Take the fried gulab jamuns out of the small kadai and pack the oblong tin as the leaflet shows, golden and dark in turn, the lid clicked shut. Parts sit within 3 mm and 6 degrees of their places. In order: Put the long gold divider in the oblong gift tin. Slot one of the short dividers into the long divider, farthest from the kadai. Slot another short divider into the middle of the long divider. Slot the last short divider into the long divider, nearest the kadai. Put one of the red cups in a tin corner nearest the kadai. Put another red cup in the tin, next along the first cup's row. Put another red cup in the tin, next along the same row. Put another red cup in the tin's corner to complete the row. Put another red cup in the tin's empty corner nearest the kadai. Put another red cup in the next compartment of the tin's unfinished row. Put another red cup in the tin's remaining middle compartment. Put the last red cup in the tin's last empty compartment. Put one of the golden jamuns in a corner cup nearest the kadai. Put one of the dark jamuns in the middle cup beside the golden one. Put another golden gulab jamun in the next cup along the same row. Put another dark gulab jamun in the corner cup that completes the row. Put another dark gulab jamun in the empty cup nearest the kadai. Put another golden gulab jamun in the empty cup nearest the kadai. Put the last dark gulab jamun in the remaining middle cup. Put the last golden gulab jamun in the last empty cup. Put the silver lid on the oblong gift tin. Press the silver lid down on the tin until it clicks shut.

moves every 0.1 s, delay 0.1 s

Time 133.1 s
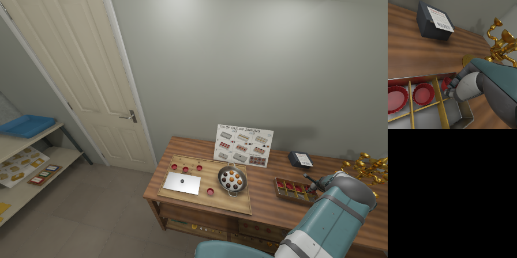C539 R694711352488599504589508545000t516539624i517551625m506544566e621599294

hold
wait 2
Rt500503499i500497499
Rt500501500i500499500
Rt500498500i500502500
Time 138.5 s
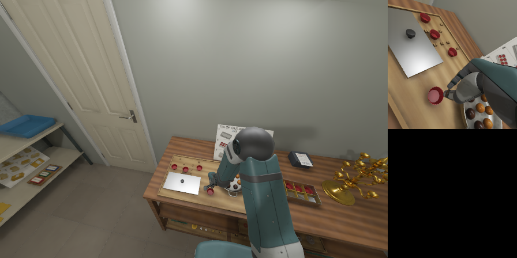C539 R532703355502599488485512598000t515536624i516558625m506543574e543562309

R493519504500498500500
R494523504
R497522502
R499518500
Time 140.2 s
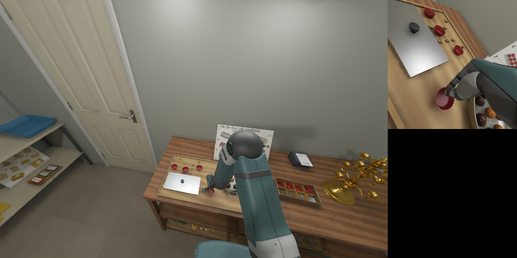C539 R530709356502599488484512598000t515540625i516553626m506543574e541570315

R531458499502509501500m500500497
R550470498503515501500i501494498m500500497
R564484498505519502500i501493498m500500497
R571494497506521501500
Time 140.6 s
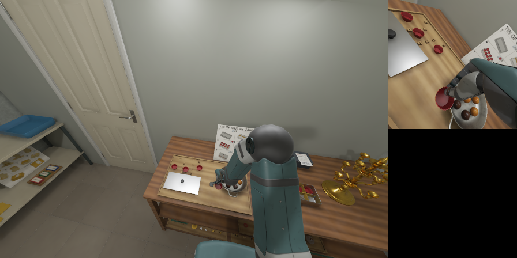C539 R545694356498600492499508600000t515541625i516553626m506544570e549557304

R574499497505521500500m500500497
R574500497505521500500
R574501496506521500500
R575501496506520499500
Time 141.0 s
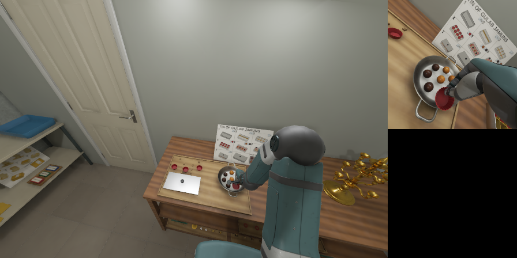C539 R574693355495600501529500596000t515541625i516552626m506544567e564556302

R576501496506519499500
R575501496506519498500
R575501495506518498500
R575501495506517498500
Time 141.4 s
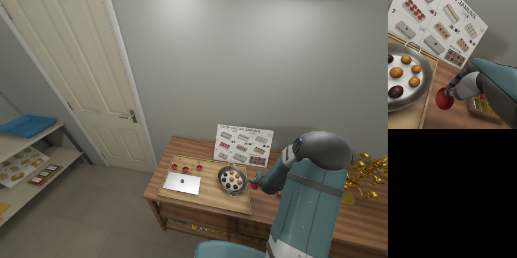C539 R604693355498599511554492584000t515541625i516552626m506544567e579559300

R574501495506516498500
R573501495506515497500
R569505495506514497500
R561511496505512497500
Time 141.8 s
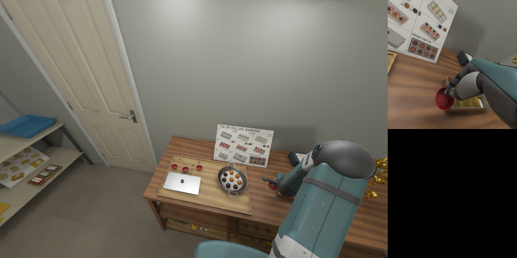C539 R633693354504598519571484568000t515541625i516552626m506544567e592564297

R550515496504509498500
R538516497503507498500
R525513497502504498500
R512507498
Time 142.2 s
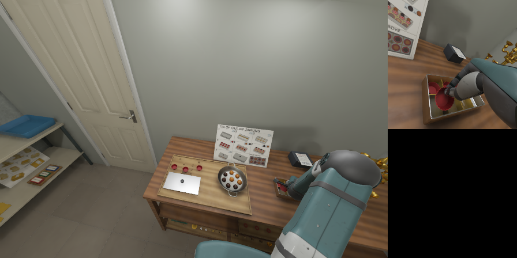C539 R652699353508597523579479558000t515541625i516552626m506544567e602572297

hold
hold
hold
hold
R500510502
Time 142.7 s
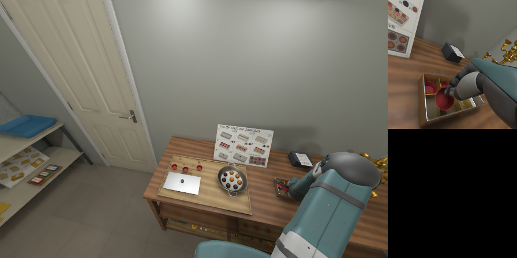C539 R654700353509597524579478557000t515541625i516552626m506544567e604574297

R501520504
R501524503
R500522500
R498518497
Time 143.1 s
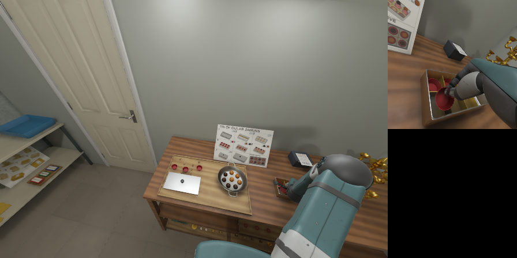C539 R654707354509597524579479558000t515541625i516552626m506544567e606580300

R499513497
R500507499
R500503499
hold
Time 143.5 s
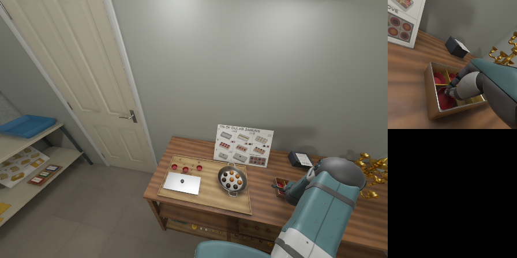C539 R654712353509597524579478558000t515541625i516552626m506544567e608585301

hold
Rt501505499i501496499
Rt500502500i500498500
Rt500499500i500501500
Rt500497500i499503500
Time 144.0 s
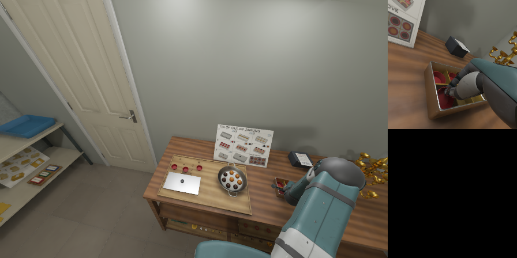C539 R654713353509597524579478558000t515540625i517553626m506544567e608585301

Rt500495499i499506500
Ri498511501m500500503
Rt500497499i498511500m500500505
Rt500499500i499507500m500500506
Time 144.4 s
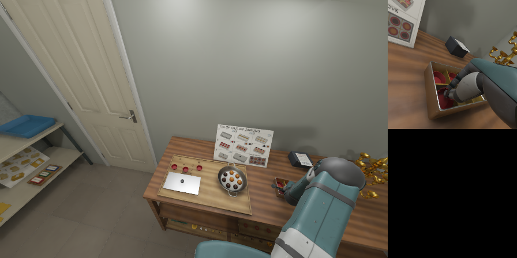C539 R654712353509597524579478558000t515536624i516554626m506544567e608585301

Rt500501500i500500498
hold
R500498500m500500502
R500490500i500499500
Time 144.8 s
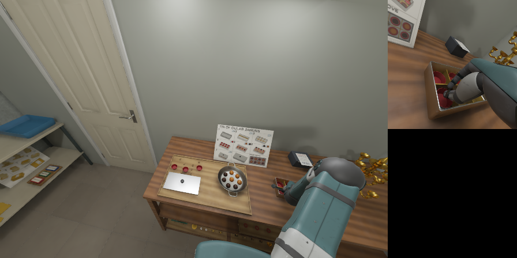C539 R654712353509597524579478558001t515535624i516558625m506544573e608585301

R499480501m500500501
R494470502500499501500
R485465505499497501500
R467472512497493501500
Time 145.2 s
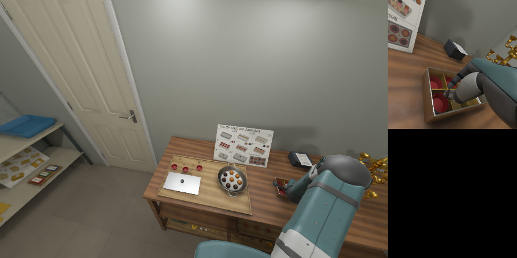C539 R653705353509597524579479558000t515536624i516558625m506543574e605578299

R450485519496488501500
R440495522495486502500
R437499524495485502500
R435499524496485502500
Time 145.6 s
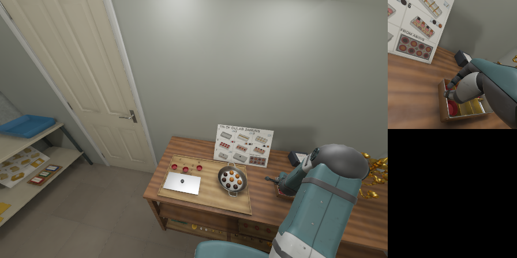C539 R635697359504598520570483570000t515536624i516558625m506543574e595569301

R434500524496484502500
R434500525495484501500
R433500525495483501500
R433500525495483501500
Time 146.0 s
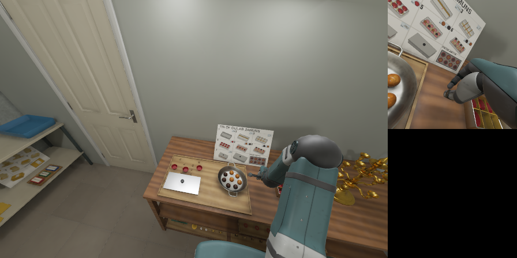C539 R608697368499599513552489585000t515536624i516558625m506543574e582566306

R432500525495483501500
R432500525495483501500
R432500525495484500500
R432501524496484500500
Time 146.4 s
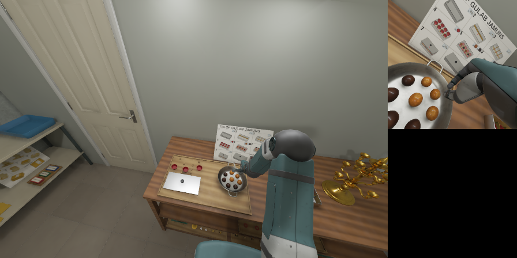C539 R581697378497600505530496595000t515536624i516558625m506543574e569566311

R432501524496484500500
R432500524495484499500
R432500524495485499500
R432501524496485499500
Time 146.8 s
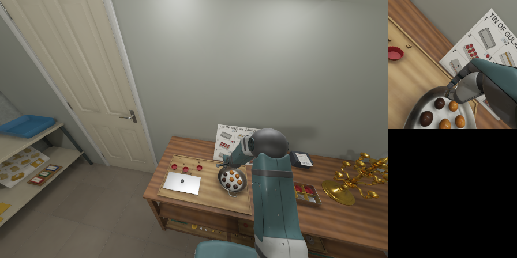C539 R554697387497600497507503600000t515536624i516558625m506543574e555568314

R434501523496486499500
R440506520496488499500
R448510517497490499500
R459513513498492499500
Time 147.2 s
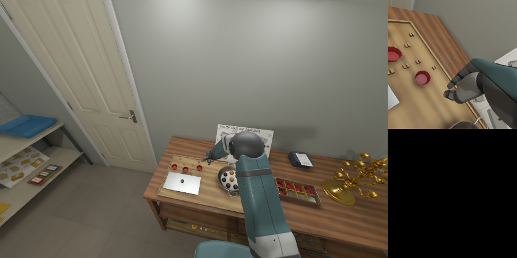C539 R528698396501600490487510599000t515536624i516558625m506543574e543575318

R470512509499495500500
R484507505500497500500
R494502502
hold
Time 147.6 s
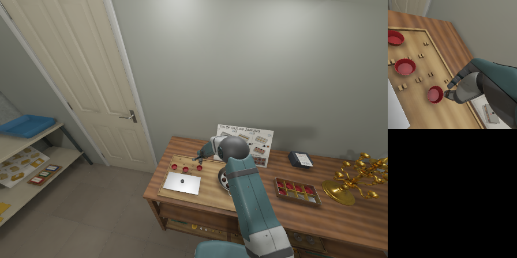C539 R516702401503599488479512597000t515536624i516558625m506543574e537582321

hold
R496510502
R492520504500499500500
R493524503
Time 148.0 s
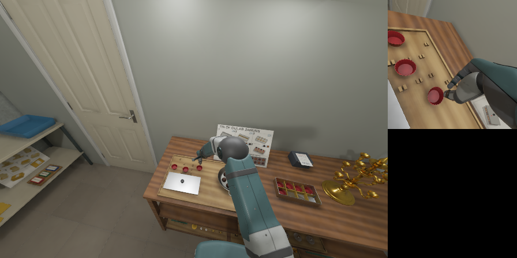C539 R515704401502599488479512597000t515536624i516558625m506543574e536583322

R497522501
R499518500
R500514500
R500507500
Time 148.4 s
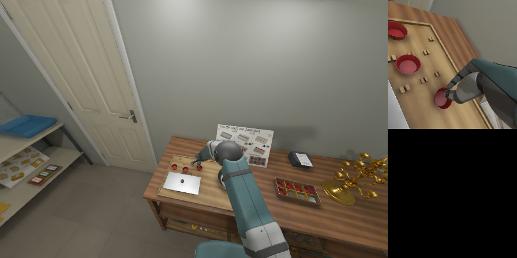C539 R513713402503599488478512597000t515536624i516558625m506543574e535591325

hold
hold
R500500500
Rt500505500i500495500
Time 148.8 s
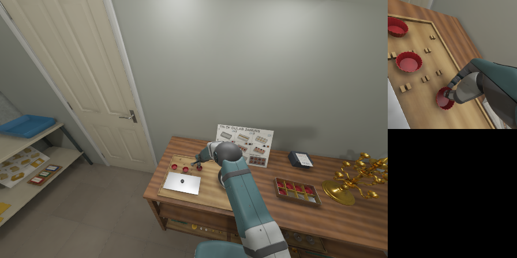C539 R513715402503599488478512597000t515536624i516558625m506543574e535592326

hold
Ri501495500
Rt500503500i500496500
Rt501503498i501495498m500500499
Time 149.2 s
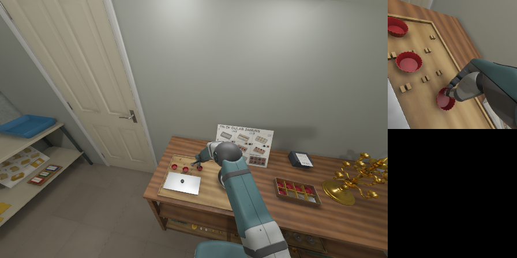C539 R513715402503599488478512597000t515540624i516554626m506543574e535592326

Rt501505498i501494498m500500497
R500498500t501508498i501494498
R500486500t501508498m500500497
R502472500m500500497
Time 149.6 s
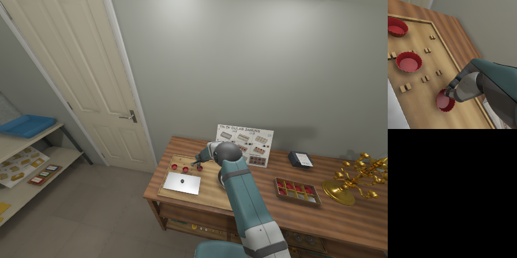C539 R513715402503599488478512597000t515538625i517550625m506544572e535592325

R508459497500501500500m500500497
R518455493501503500500
R536463488502506501500m500500497
R553475482503509501500
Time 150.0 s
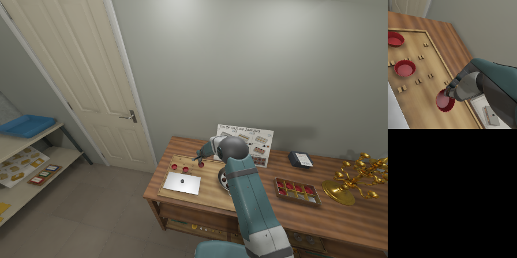C539 R516700401502599489480511597000t515539625i517550625m506544569e537580320

R562488479503511501500
R565496478503512500500
R566500477503512500500
R567500477504513500500
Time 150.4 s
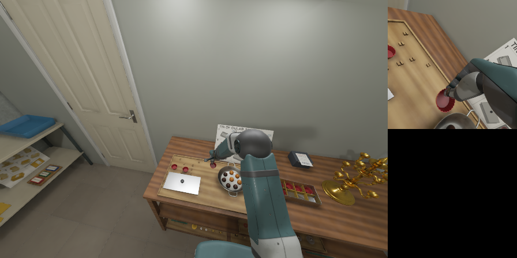C539 R540693393500600494495506600000t515539625i517550625m506544566e549568315

R568500477504513499500
R568501477504514499500
R568501478504514499500
R568501477504514499500
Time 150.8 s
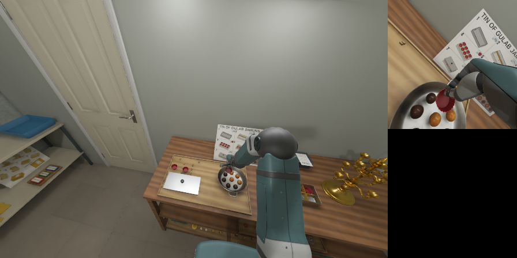C539 R567693383499600501514499599000t515539625i517550625m506544566e561564311

R568500477504514498500
R568500477504515498500
R568500477503515498500
R568501476503515498500
